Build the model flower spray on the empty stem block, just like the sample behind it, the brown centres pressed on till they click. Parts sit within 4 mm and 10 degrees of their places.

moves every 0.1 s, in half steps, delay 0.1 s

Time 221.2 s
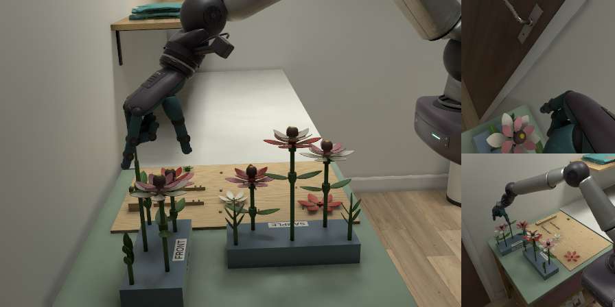C520 R465569447502600500415502447068t515490624i515602625m506543574r490540566l478539560e560488505

hold
hold
R493494522500506500500t500511501i500489500
R483488545500516500500
R467482583500528500500t500513500
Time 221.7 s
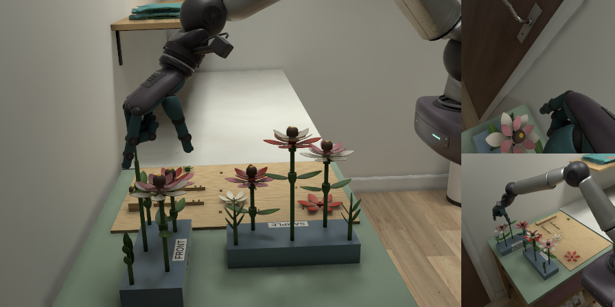C520 R464569450502600500413502450057t515496624i515592626m506543574r490540566l478539560e560488506

R460482609500536500500t500510496i500491489
R459488633500544500500t500512489i501488482
R461498645501548502500t501513484i501490484
R468510651503550501500t501510486i501491491
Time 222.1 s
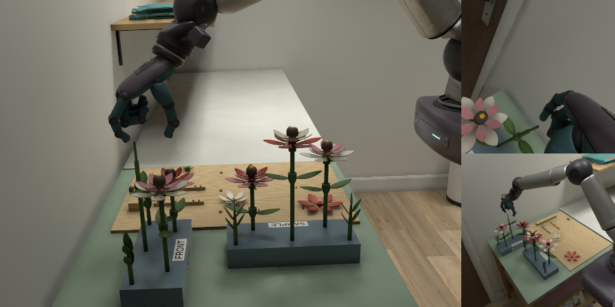C520 R457567471502600499404502472034t516512615i516578610m506543574r490540566l478539560e561486509

R477522652503550501500t501512492i501490498
R487536652502548499500t501510497i501495500
R499546650500548500500t501505499i501495500
R509558646501546502500i500497500
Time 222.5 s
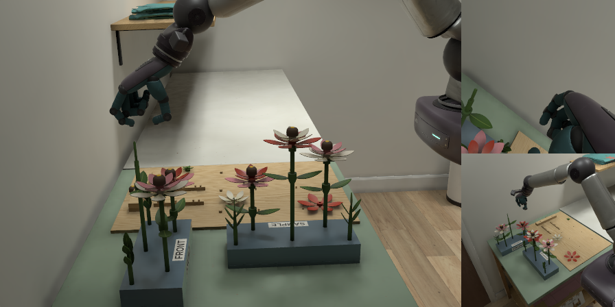C520 R453572497502600499400502501019t517523607i517570608m506543574r490540566l478539560e561485511

R516566642501544502500i500497500
R519570640503542501500t500501500
R520572638502542499500t499500500i500499500
R520572638502542499500t500504499i501496499m500500499r500500499l501501499
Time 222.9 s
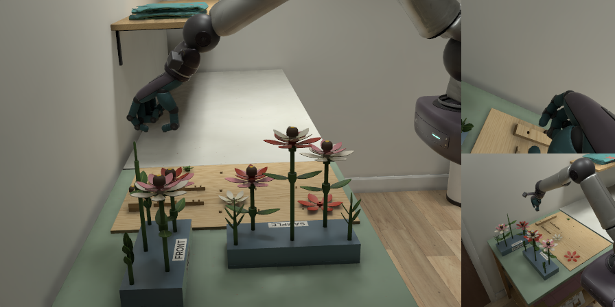C520 R456584521501600499404501527017t517524607i517568608m506543574r490540566l478539560e559487512

R520572638500542500500t500501499i500498499m500500501r500501500l501500500
R520572638501542502500t501504499i501496499m500500499r500500499l501500499
R520572638501542502500t500501501i499502501m500500501r500500501l500500501
R520572638503542501500t500501501
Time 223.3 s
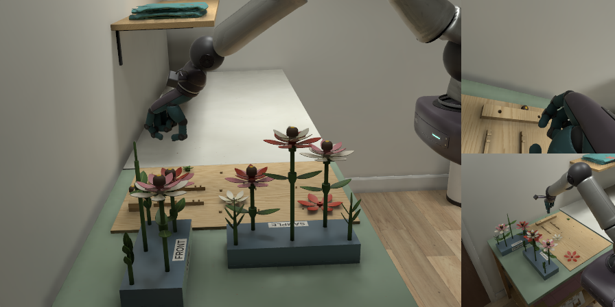C520 R459597545501600499414501551013t517527606i518565607m506543574r490540565l479539559e554494514

R520572636503542501500
R520572638502542499500i500501500
R520572636500542500500
R519570630500540500500
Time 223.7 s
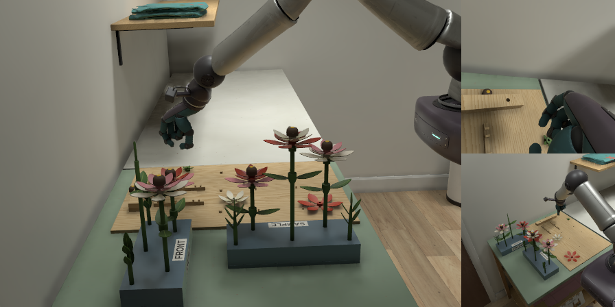C520 R462610568501600499429501571014t517527607i517567608m506543574r490540566l479539560e546505519

R517566618501538502500
R515558589503528501500
R511548556503518501500
R506532526
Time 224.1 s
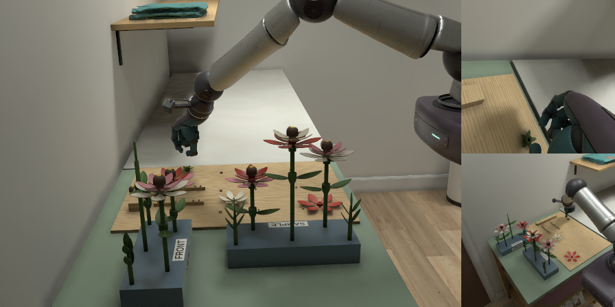C520 R464621585500600499444501583014t517527607i517567608m506543574r490540566l479539560e541517524

hold
hold
R502498499
hold
hold
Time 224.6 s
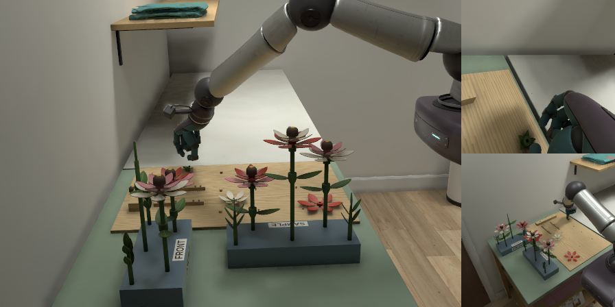C520 R464623587500600500445500583014t517527607i517567608m506543574r490540566l479539560e541519524

hold
hold
R501498497
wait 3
R502514499
R502530499
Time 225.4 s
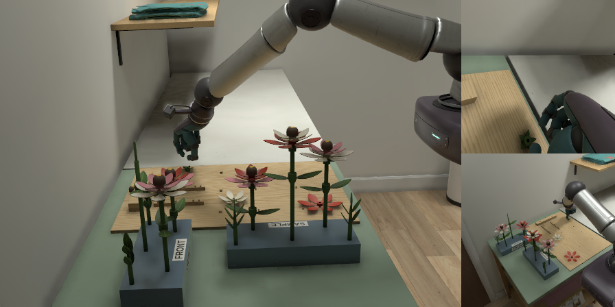C520 R464623586500600500445500583014t517527607i517567608m506543574r490540566l479539560e541519524

R504542499
R502538499
R503526501
hold
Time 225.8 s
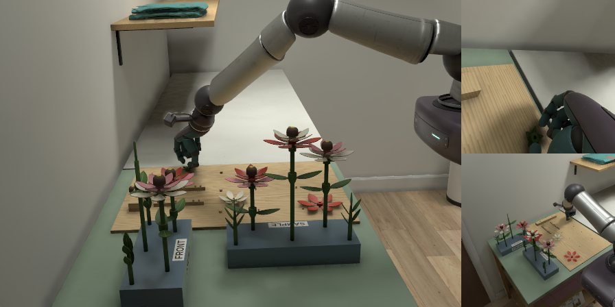C520 R464629586500600500445500583014t517527607i517567608m506543574r490540566l479539560e539524524

R503502501
Rt500499500
hold
Rt500505500i500496500
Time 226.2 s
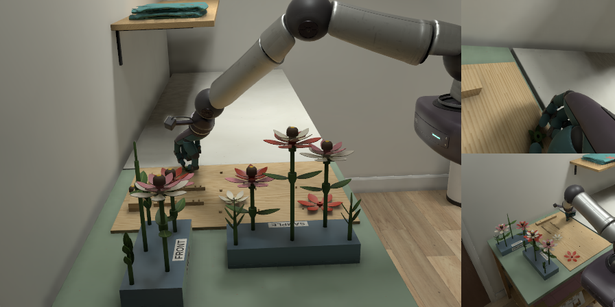C520 R464630586500600500444500583014t517527606i517567607m506543574r490540566l479539560e539524524

Rt500505500
Ri500495500
Ri500496500
Ri500496501
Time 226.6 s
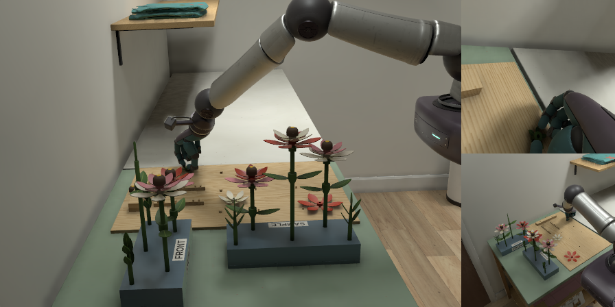C520 R464630586500600500444500583007t517531606i518562607m506543574r490540566l479539560e539524524

Rt500501501i500496501
Rt500502501i500496501
Rt501503500i501495500
Rt500504500i500499500
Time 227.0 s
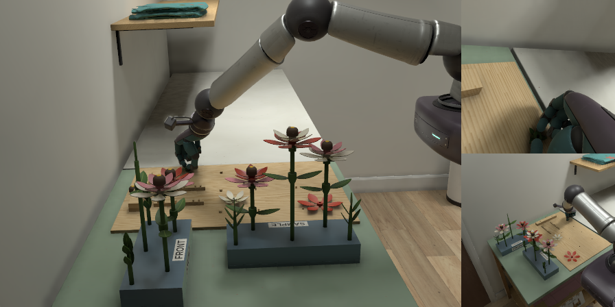C520 R464630586500600500445500583003t517533607i518558608m506543574r490540566l479539560e539524524

Rt500500499i500499499
R502498499t500501499i500498499m500500498r500500498l500500498
R502484499m500500497r500500497
R501462497m500500497l501500497
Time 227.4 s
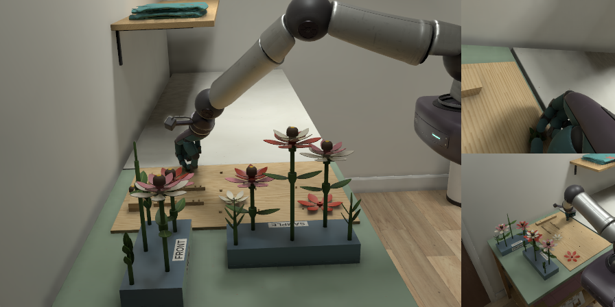C520 R464630586500600500445500583002t517533606i518558608m506543573r490540565l478539559e539524524

R500430489500496500500t501502499i501497499m500500497r500500497
R500406477500492500500e526426501
R497384458499484498500e537406497
R496370444497480499500t500502499m500500499r500501499l500501499
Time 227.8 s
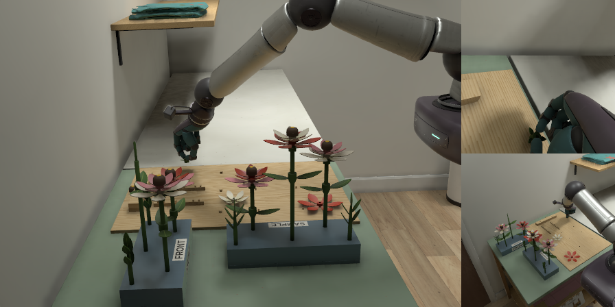C520 R464618584500600500442500582002t518533607i519557608m506543570r490540562l479539557e543512523

R495362436497476499500
R493360432497476499500
R493362430497476499500
R493366426497474499500
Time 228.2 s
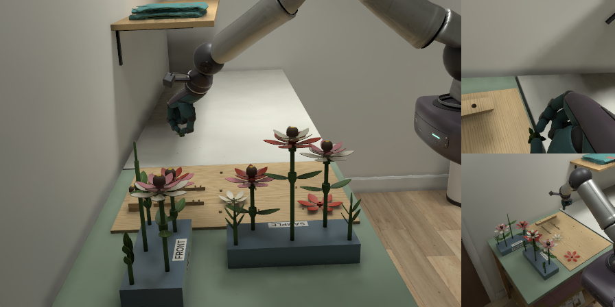C520 R463595573501600499432501573002t517533607i519557608m506543569r490541562l479540556e553495521

R493372415497470497500
R493382404497466497500
R490396388497462497500
R487412376497458497500
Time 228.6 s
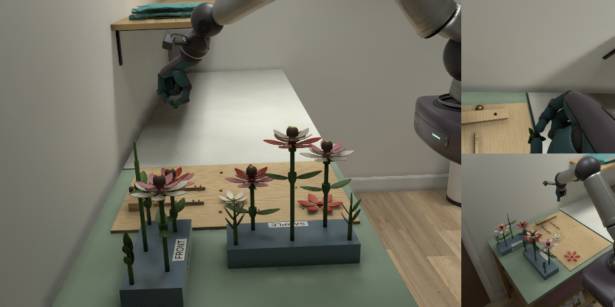C520 R461573557502600498420503559002t517533607i519557608m506543569r490541562l479540556e563484520

R487432366497454497500
R486448358497450497500
R485468354495448498500
R485482349495446498500
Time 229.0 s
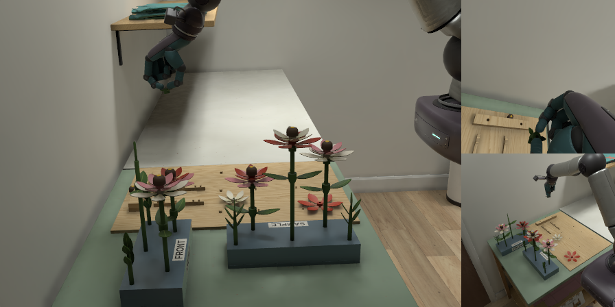C520 R459562534505600498406505535002t517533607i519557608m506543569r490541562l479540556e567480518

R485494349495446498500
R485498347495446498500
R485498347495448498500
R485498347495448498500
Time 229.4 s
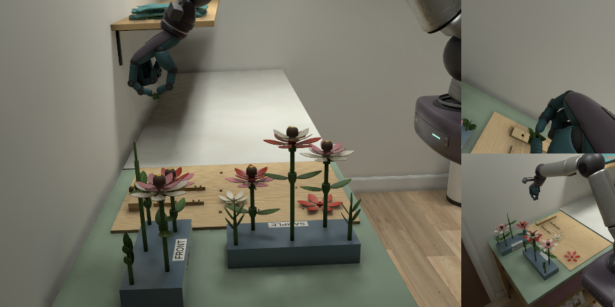C520 R456561507507600497400508503002t517533607i519557608m506543569r490541562l479540556e564482517

R485498347495448498500
R485498349495448498500
R486498358495450498500
R489502369495454498500
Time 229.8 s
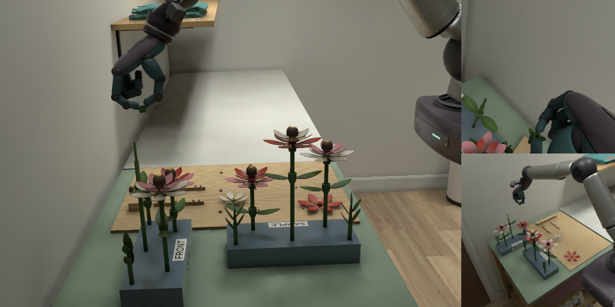C520 R453560481510599497405509472002t517533607i519557608m506543569r490541562l479540556e557490513

R492512405497466499500
R496522439497478499500
R499520475498490501500
hold
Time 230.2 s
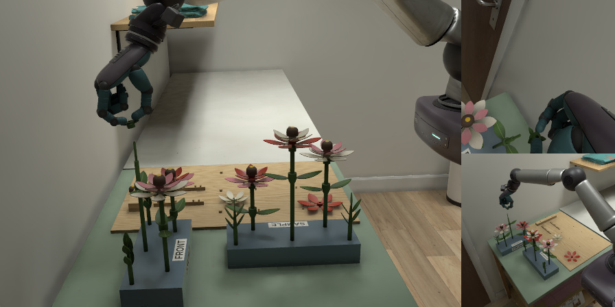C520 R451563464512599498412510453002t517533607i519557608m506543569r490541562l479540556e552498509

hold
hold
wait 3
R504498505
hold
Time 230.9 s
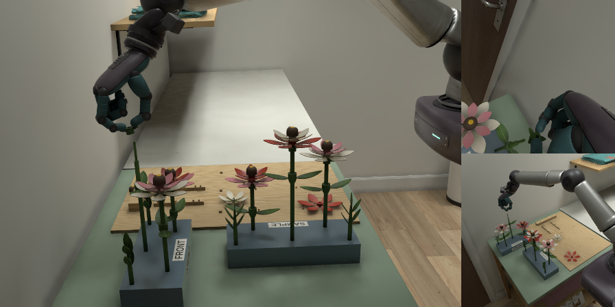C520 R451564464512599498412509453002t517533607i519557608m506543569r490541562l479540556e551498509

hold
hold
R503498501499492503500
R503496501498482505500
R504496500495468510500
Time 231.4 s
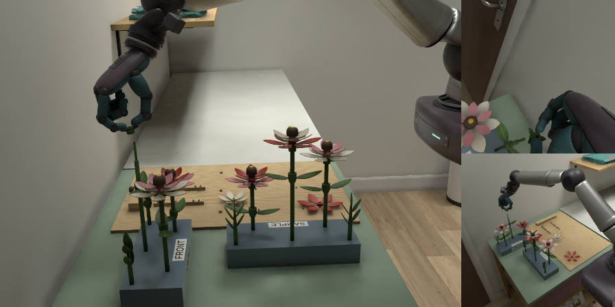C520 R451564464511599498413509451002t517533607i519557608m506543569r490541562l479540556e551498510

R504492500492456514500
R504492500491450516500
R504492500491452516500
R504498500494460513500
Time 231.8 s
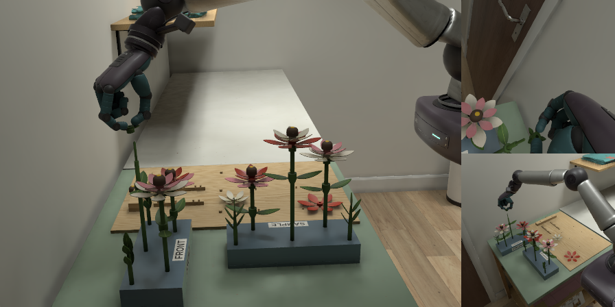C520 R452563464504600496428500430002t517533607i519557608m506543569r490541562l479540556e550500517

R504502500495472510500
R503504501496484506500
hold
hold
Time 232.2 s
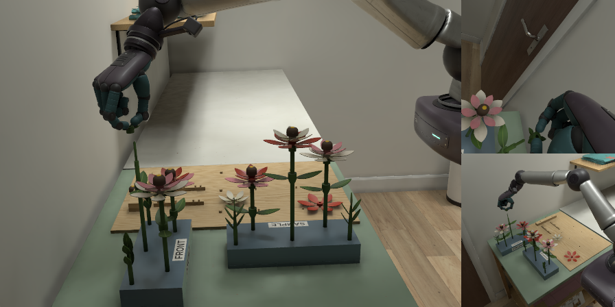C520 R451564463499600494441494420002t517533607i519557608m506543569r490541562l479540556e548502521

hold
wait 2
R504500500
R508504499
R510506498503500501500
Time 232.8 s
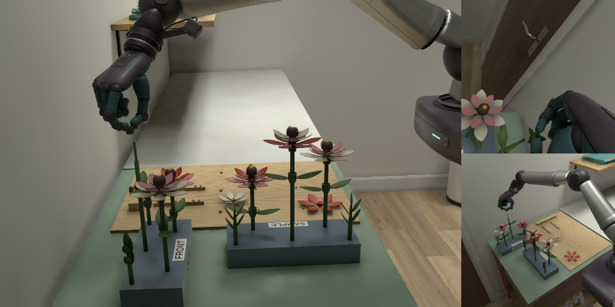C520 R452564463499600493441494420002t517533607i519557608m506543569r490541562l479540556e548502521

R510506498
R507508497
R507512497
R504512500
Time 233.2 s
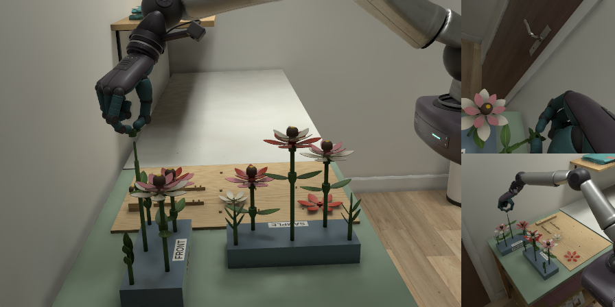C520 R453565463499600494441495420002t517533607i519557608m506543569r490541562l479540556e549501521

R503512503
R503512503
R503512501
R503512501
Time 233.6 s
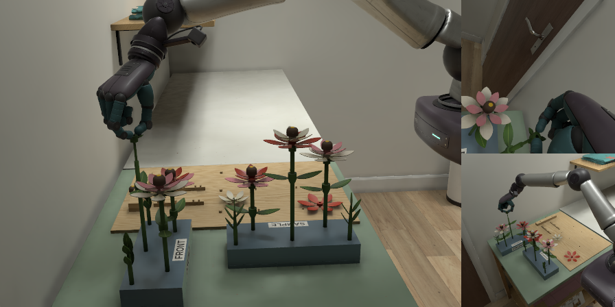C520 R453568463499600494441495420002t517533607i519557608m506543569r490541562l479540556e549501521

R503512501
R503512503
R503510503
R501510502
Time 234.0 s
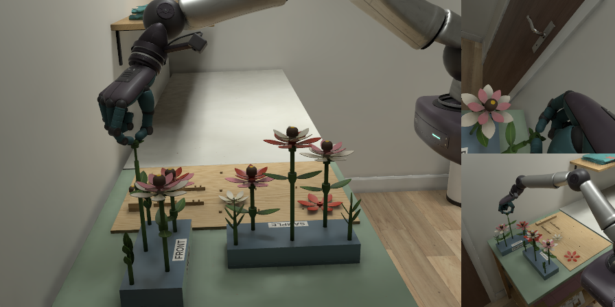C520 R453570462499600494441495420002t517533607i519557608m506543569r490541562l479540556e548502521

R503510501
R503512501
R503512503
R503512503
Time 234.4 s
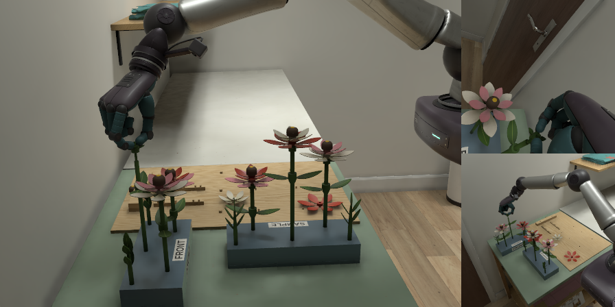C520 R453573462499600494441495420002t517533607i519557608m506543569r490541562l479540556e548503521

R503512501
R503512501
R501512502
R501510502
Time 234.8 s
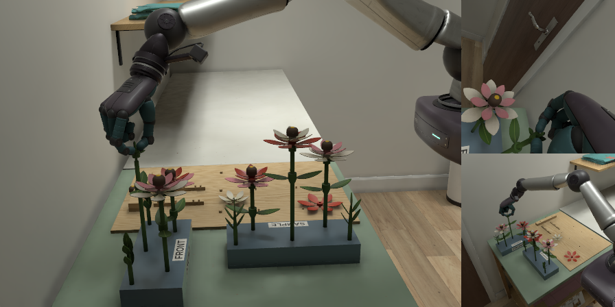C520 R453575462499600494441495420002t517533607i519557608m506543569r490541562l479540556e547504521

hold
hold
hold
Rt501501500i500498499
Rt500501500i500499500
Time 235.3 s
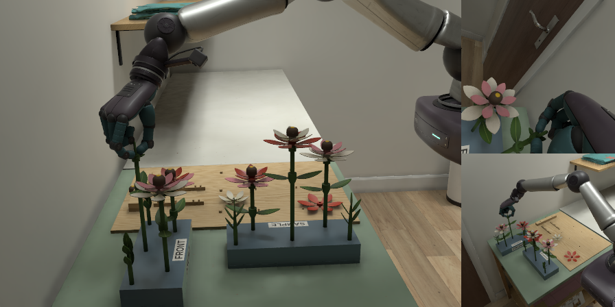C520 R453576462499600494441495420002t517533607i519557608m506543569r490541562l479540556e547504521

Rt500499500i500501500
Rt500496501i500504500
Rt500494501i500506500
Rt499491500i498511500m500500502r500500502l500500502
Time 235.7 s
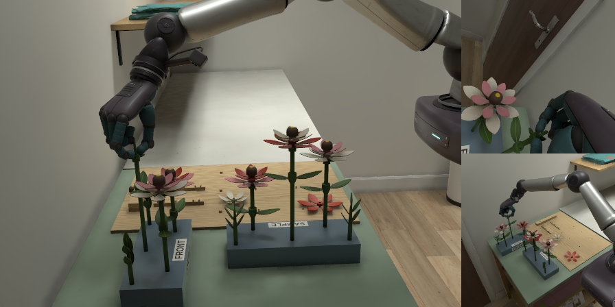C520 R453576462499600494441495420005t518531607i519559608m506543569r490541562l479540556e547504521

Rt499491499i498511499m500500504l500499502
Rt499492500i498509499r500500502l500499503
Rt500500499i499502499m500500503r500500502
Rt500503500i500499500r500500502
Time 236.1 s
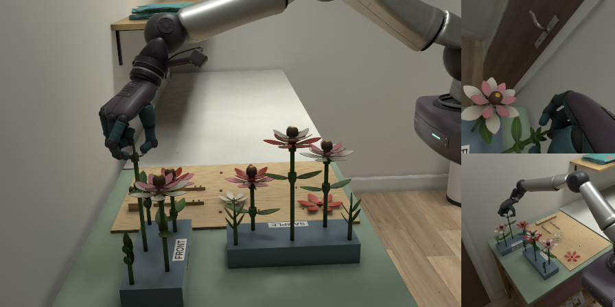C520 R453576462499600494441495420021t517521607i517571607m506543573r490541564l478539558e547504521

hold
Rr500499501
Ri500499500
hold
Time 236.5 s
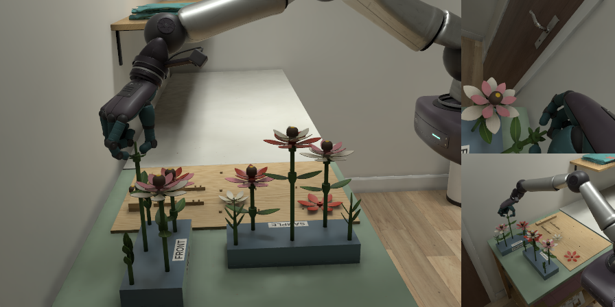C520 R453576462499600494441495420017t517525607i517569607m506543574r490540566l478539559e547504521

R503496503
R503492503
R503482503
R503460501
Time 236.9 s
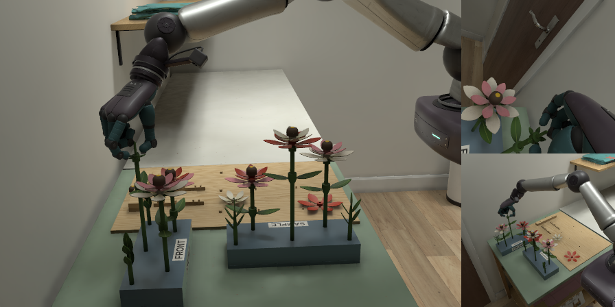C520 R453576463499600494441495420016t517525607i517569607m506543574r490540566l478539559e547504522

R503440503
R509434507
R517442511
R514462510
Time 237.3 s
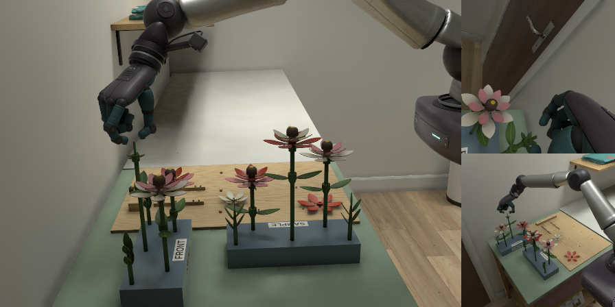C520 R454567463498600494441494420016t517525607i517569607m506543574r490540566l478539559e550499522

hold
hold
hold
hold
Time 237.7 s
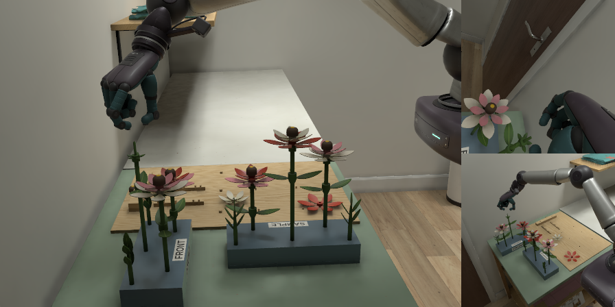C520 R455563464499600494441495420016t517525607i517569607m506543574r490540566l478539559e551498522

Ri500500501
Rt501498503i499504506
R503498503t501488513i498515515
Rt501476517i498528516
Rt500468513i499531509
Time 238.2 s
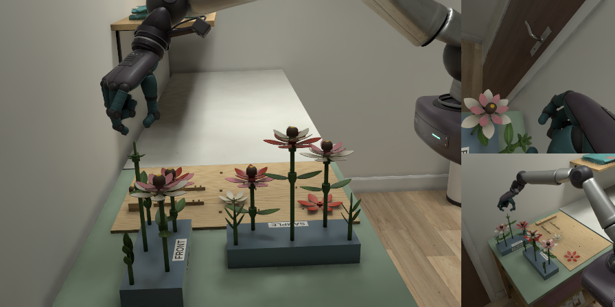C520 R455563464499600494441495420035t518514619i515585623m506543574r490540566l478539559e551498522

Rt499474504
R503498501t498486499
Rt498494498i501502499
hold
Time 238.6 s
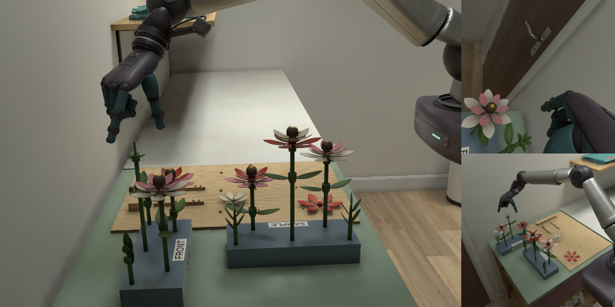C520 R455563464499600494441495420070t516489623i515605624m506543574r490540566l478539559e551498522

Rt499499500
Ri500503499
hold
hold
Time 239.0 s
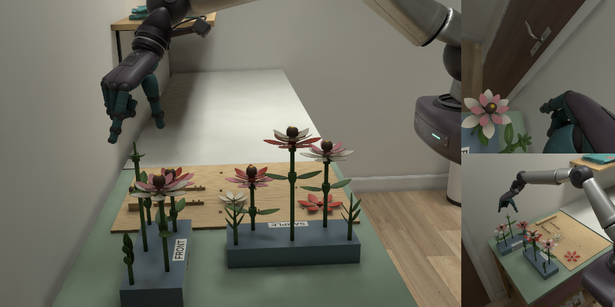C520 R455563464499600494441495420071t515488623i515603624m506543574r490540566l478539559e551498522

hold
R524494512500498500500t500510501i499489501
R547490523500496500500t500511501
R580484542500494500500t500514501i500487501
R606482554501490497500t500512500i500489500
